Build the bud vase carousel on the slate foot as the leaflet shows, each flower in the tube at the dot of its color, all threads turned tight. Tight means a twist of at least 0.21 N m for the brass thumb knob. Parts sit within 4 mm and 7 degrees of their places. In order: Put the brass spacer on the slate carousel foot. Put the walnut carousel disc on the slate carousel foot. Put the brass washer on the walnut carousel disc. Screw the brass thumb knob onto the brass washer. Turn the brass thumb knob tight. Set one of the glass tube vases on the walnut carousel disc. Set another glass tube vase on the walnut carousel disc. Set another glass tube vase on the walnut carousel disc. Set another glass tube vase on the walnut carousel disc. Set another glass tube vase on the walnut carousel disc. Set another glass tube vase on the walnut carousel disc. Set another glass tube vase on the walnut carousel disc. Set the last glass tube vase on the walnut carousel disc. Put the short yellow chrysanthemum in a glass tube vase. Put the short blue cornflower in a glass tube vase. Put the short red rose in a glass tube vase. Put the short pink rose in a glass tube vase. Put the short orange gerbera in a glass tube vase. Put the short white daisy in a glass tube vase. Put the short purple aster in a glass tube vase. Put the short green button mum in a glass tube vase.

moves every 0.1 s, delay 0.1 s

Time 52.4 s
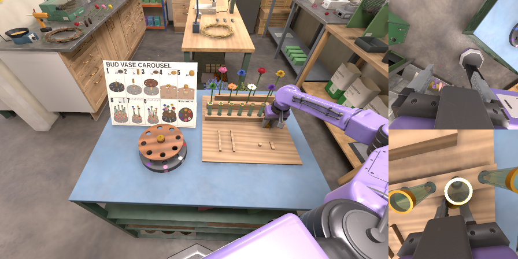C550 R589657390501598517600500496029e613578304 L364553264500600500592500538094e444510244 E477550

R483472496500491500500
R465466491500485500500
R448468484500480500500
R435475481500477500500
R428480479500476500500
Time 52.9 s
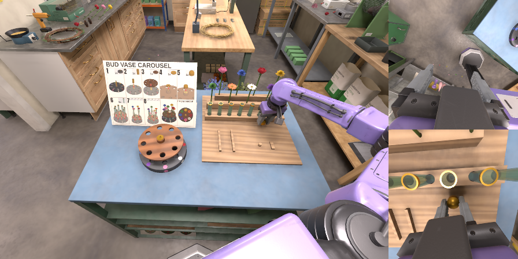C550 R578648387498598518599500512029e614577303 L364553264500600500592500538094e444510244 E477550

R426484479499475500500
R425485479499475500500
R425486478499475500500e484497520
R426485478500475501500e481498522
R426486477500475501500e477498524
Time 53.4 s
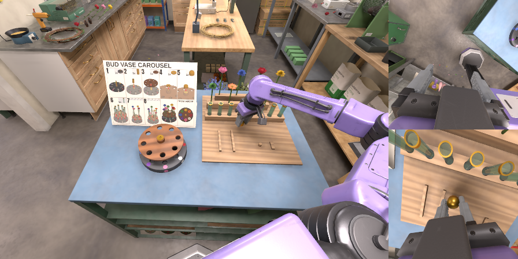C550 R549641379493599516590499544029e609574308 L364553264500600500592500538094e444510244 E477550

R426485478500475501500e473496526
R425486477500476500500e468494528
R425486478500476500500e465493528
R425485478500475500500e461494528
R426485478500475501500
